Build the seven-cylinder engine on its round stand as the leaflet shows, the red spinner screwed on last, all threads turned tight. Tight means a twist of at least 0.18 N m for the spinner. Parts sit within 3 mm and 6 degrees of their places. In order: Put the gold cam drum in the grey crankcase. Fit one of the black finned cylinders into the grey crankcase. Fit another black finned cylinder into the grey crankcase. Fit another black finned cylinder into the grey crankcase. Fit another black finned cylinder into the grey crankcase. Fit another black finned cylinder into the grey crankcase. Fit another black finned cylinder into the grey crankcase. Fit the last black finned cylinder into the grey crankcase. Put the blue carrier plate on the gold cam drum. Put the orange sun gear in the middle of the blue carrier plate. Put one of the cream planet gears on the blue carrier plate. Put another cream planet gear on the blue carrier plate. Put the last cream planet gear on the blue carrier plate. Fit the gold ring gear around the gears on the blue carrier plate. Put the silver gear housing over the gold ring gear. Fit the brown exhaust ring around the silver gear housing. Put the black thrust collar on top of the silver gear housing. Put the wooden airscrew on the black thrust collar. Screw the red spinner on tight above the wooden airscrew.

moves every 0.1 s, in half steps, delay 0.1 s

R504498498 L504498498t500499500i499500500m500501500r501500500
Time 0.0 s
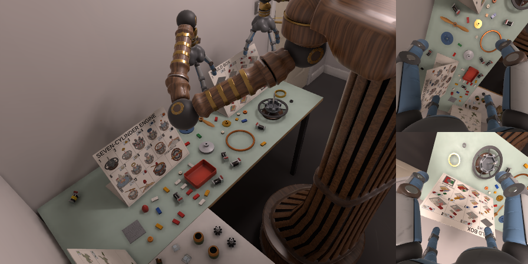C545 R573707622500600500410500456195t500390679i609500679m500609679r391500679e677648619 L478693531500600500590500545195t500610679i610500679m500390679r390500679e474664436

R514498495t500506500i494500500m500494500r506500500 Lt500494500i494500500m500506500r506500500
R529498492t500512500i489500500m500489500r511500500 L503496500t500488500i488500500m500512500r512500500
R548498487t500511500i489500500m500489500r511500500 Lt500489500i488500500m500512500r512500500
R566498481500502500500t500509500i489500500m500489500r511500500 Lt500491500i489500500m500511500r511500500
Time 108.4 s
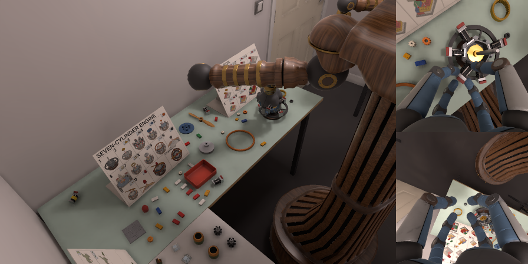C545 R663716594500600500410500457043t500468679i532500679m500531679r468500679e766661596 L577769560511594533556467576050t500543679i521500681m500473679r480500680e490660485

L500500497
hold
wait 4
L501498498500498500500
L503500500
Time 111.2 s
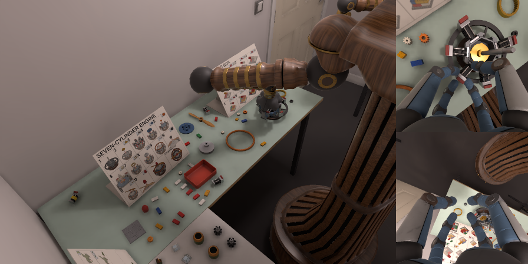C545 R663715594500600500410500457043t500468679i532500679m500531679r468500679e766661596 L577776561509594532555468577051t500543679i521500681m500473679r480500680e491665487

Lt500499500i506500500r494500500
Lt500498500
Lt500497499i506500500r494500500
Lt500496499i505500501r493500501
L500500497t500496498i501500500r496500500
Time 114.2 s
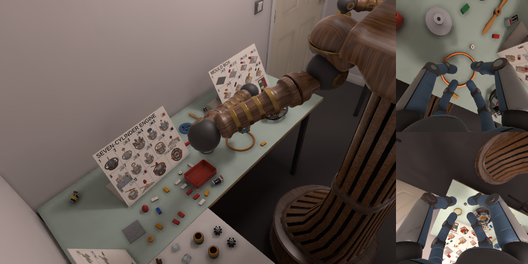C545 R663715594500600500410500457043t500468679i532500679m500531679r468500679e766661596 L526761517482595526434468568050t500542679i529500679m500473679r471500679e491668413

L446500397505418497500e568530388
L453500392506420499500e546484412
L461500388506424499500e521434438
L466502387506428499500e510410452
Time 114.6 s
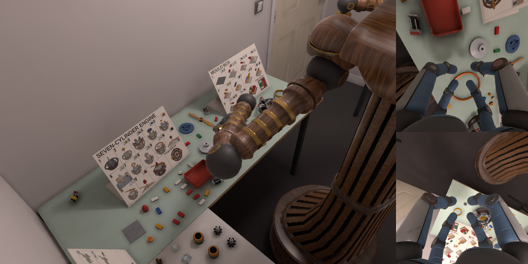C545 R663715594500600500410500457043t500468679i532500679m500531679r468500679e766661596 L514761494471594517406469515050t500542679i529500679m500473679r471500679e505671387

L470506390507432501500e507404462
L474514393504442501500e504412475
L477520403504452501500e503424487
L481528421503460502500e496446499
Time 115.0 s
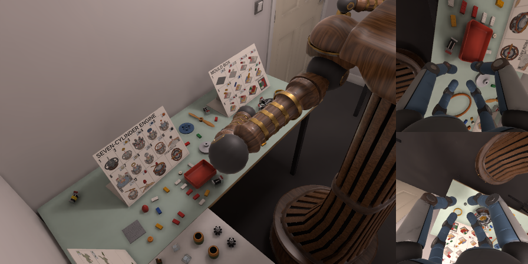C545 R663715594500600500410500457043t500468679i532500679m500531679r468500679e766661597 L507764470465594507410469469050t500542679i529500679m500473679r471500679e508651377

L486538440502470501500e489470511
L491542463500478500500e485498519
L496542479500484500500e490522515
L501530493500492500500e495526509
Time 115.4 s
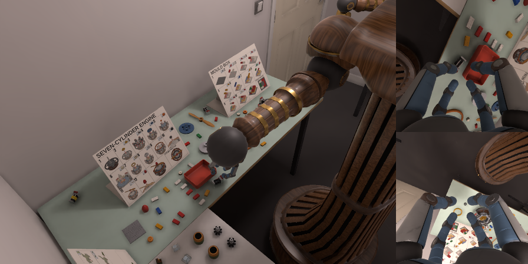C545 R663715594500600500410500457043t500468679i532500679m500531679r468500679e766661597 L503774458464593500420469448050t500542679i529500679m500473679r471500679e507646377

L502520497e499522504
L503510500
L501504498
hold
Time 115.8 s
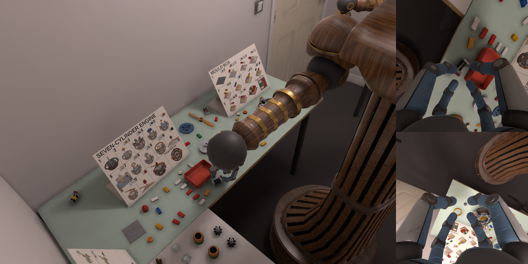C545 R663715594500600500410500457043t500468679i532500679m500531679r468500679e766661597 L503777458464593500421469448050t500542679i529500679m500473679r471500679e507649378

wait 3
L503500500
L504500501
hold
hold
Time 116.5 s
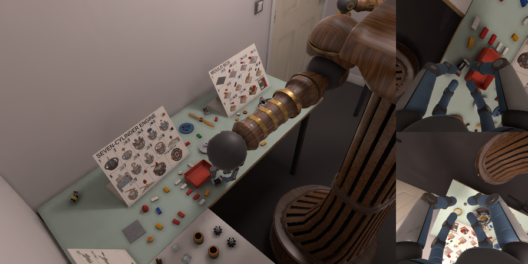C545 R663715594500600500410500457043t500468679i532500679m500531679r468500679e766661597 L504777458464593500421469448050t500542679i529500679m500473679r471500679e507649378

L500498500
hold
L501500498
L500508500
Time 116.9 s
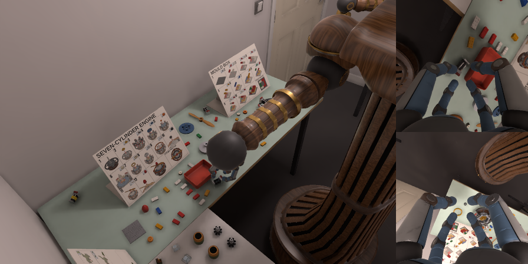C545 R663715594500600500410500457043t500468679i532500679m500531679r468500679e766661597 L503777458464593500421469448050t500542679i529500679m500473679r471500679e507649378

L498518503
L498528503502502501500
L500534503
L501532498
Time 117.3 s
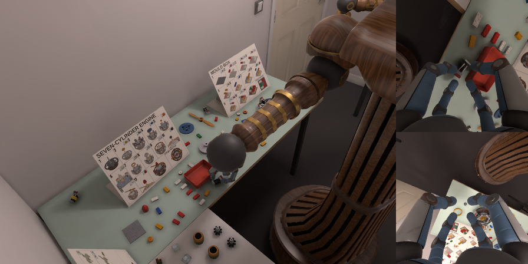C545 R663715594500600500410500457043t500468679i532500679m500531679r468500679e766661597 L503782459463593501420469448050t500542679i529500679m500473679r471500679e506652379

L501524498e507528498
L501516498e509524495
L504510498e508518496
L503506500e504514501
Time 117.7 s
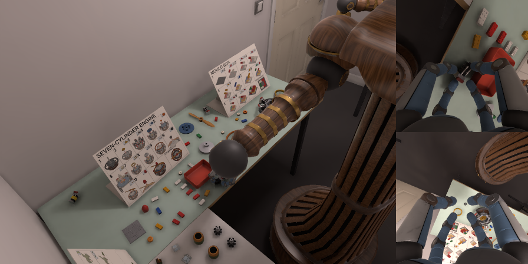C545 R663715594500600500410500457043t500468679i532500679m500531679r468500679e766661597 L503787459463593501420469448050t500542679i529500679m500473679r471500679e508658378

Lr499501499e502508501
hold
Lr499501500
L501500498
Lr500500501
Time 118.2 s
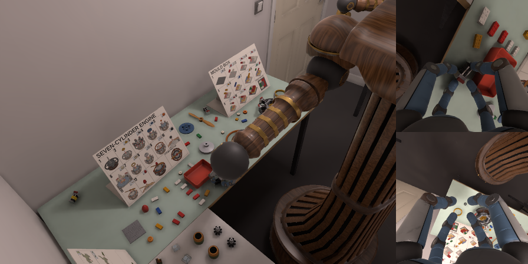C545 R663715594500600500410500457043t500468679i532500679m500531679r468500679e766661597 L503788459463593501420469448050t500542679i529500679m500473679r470500678e509660378

hold
Lr501499501
Li494500500r506499500
hold
Li494500500r506500500
Li494500500r506500500
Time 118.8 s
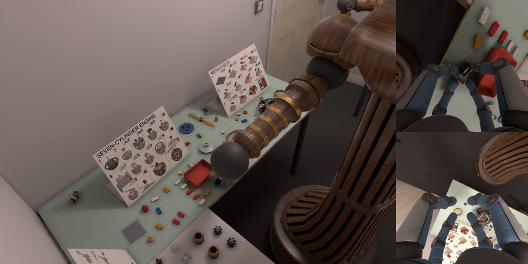C545 R663715594500600500410500457043t500468679i532500679m500531679r468500679e766661597 L503788459463593501420469448050t500542679i525500679m500473679r475500679e509660378

Li494500500r507500500
Li493500499r508500498
Li493500499r509501497
Li492499498r511501496
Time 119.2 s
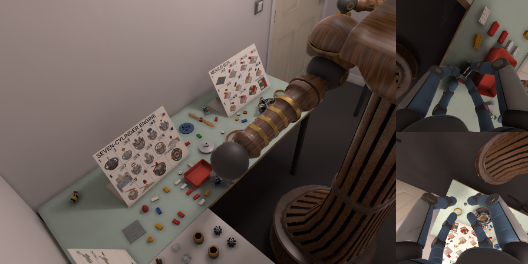C545 R663715594500600500410500457043t500468679i532500679m500531679r468500679e766661597 L503788459463593501420469448050t500542679i521500680m500473679r479500680e509660378

Li491499497
hold
hold
L501488498r510500495
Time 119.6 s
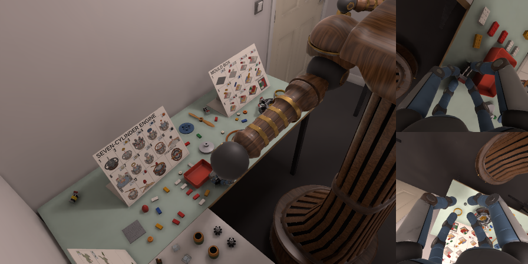C545 R663715594500600500410500457043t500468679i532500679m500531679r468500679e766661597 L503788459463593501420469448050t500542679i521500681m500473679r479500681e509660378

L501476498
L503464500
L506456505500502500500
L518448522500506500500
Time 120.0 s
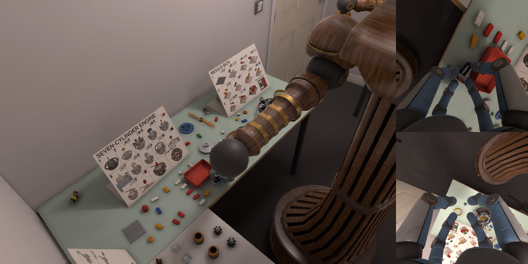C545 R663715594500600500410500457043t500468679i532500679m500531679r468500679e766661597 L503782459463593501420469448050t500542679i522499681m500473679r481500680e508656377

L534446544500508500500
L548454568499510502500
L560466588499514502500
L570476598500518500500
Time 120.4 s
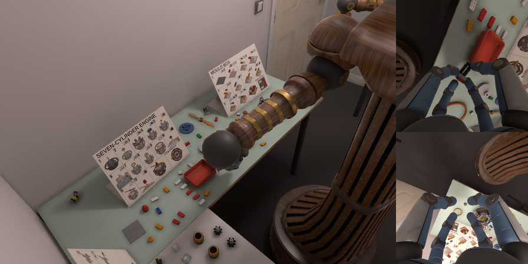C545 R663715594500600500410500457043t500468679i532500679m500531679r468500679e766661597 L511771471463593503417468454050t500542679i522499681m500473679r481500680e503654383

L573484601500518500500
L575486599500520500500e463574618
L576486600500522500500e469572623
L576488598500522500500e476564631
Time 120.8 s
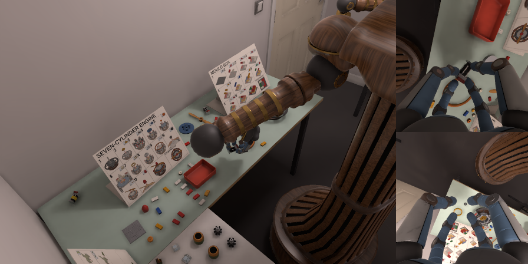C545 R663715594500600500410500457043t500468679i532500679m500531679r468500679e766661597 L527768493464593508411469467050t500542679i522499681m500473679r481500680e493667406

L577488596500524500500e486560634
L580488596500524500500e495558636
L582486593502524501500e505554639
L585486589502524501500e515548636
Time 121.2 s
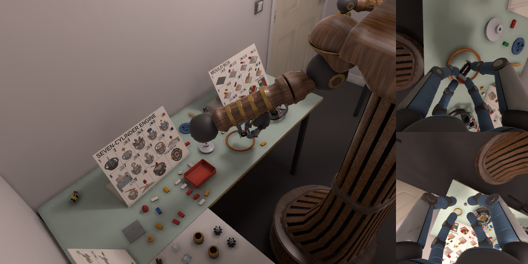C545 R663715594500600500410500457043t500468679i532500679m500531679r468500679e766661597 L544765515466593514407468484050t500542679i522499681m500473679r481500680e490681435

L586486588502526501500e524544631
L587488586502526501500e533538630
L591488582500524500500
L592486580500522500500
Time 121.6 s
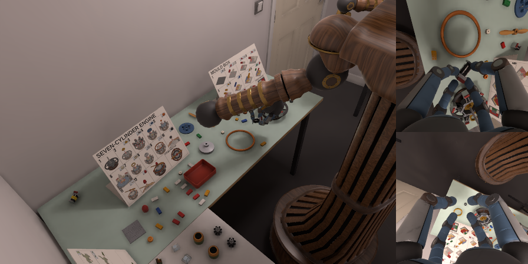C545 R663715594500600500410500457043t500468679i532500679m500531679r468500679e766661597 L564762535468593520405467502050t500542679i522499681m500473679r481500680e495691465

L595486577503522500500
L596486575503522500500
L594488574503520500500
L590492570503518500500
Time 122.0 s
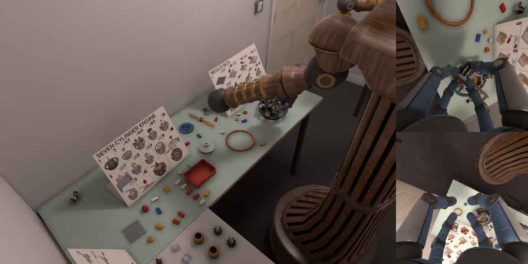C545 R663716594500600500410500457043t500468679i532500679m500531679r468500679e766661597 L585759553472593525407467517050t500542679i522499681m500473679r481500680e507696492

L585500564503516500500e554474603
L572510557503512500500e546468590
L557520547501510498500e542490556
L536532528e529508525
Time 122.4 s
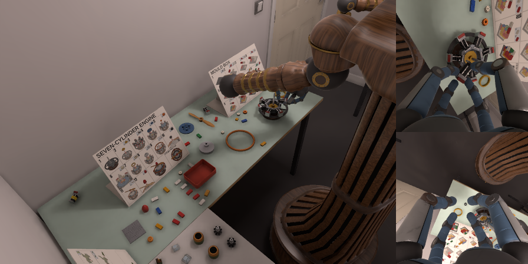C545 R663716595500600500410500457043t500468679i532500679m500531679r468500679e766661597 L603761567474592528410467527050t500542679i522499681m500473679r481500680e521694514

L517538514502504497500
L505532504504504498500
L500520500
L497512498
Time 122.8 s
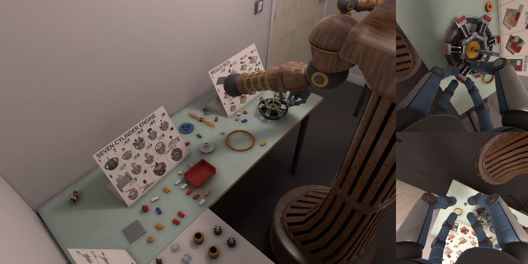C545 R663715594500600500410500457043t500468679i532500679m500531679r468500679e766661597 L607768571476592529410467529050t500542679i522499681m500473679r481500680e526696518

L500506497
L500502497
hold
hold
hold
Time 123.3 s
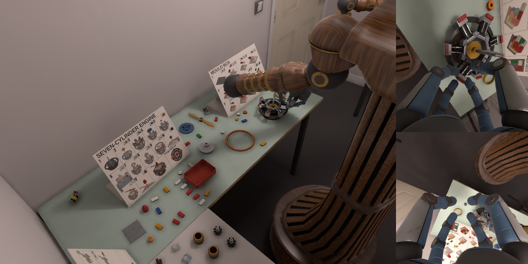C545 R663716595500600500410500457043t500468679i532500679m500531679r468500679e766661597 L607770571476592530410467529050t500542679i522499681m500473679r481500680e526697517

hold
hold
L498500496
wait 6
L498498499500502500500
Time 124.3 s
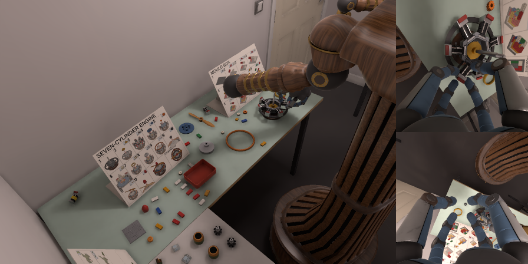C545 R663716594500600500410500457043t500468679i532500679m500531679r468500679e766661597 L607770571476592530410467529050t500542679i522499681m500473679r481500680e526697517

L497498500500506500500
L496502499
L497506498
L500508497
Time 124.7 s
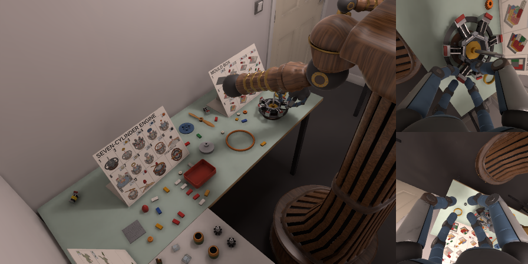C545 R663716594500600500410500457043t500468679i532500679m500531679r468500679e766661597 L606770571477592530411467532050t500542679i522499681m500473679r481500680e525696517

L500508497
hold
L500502497
hold
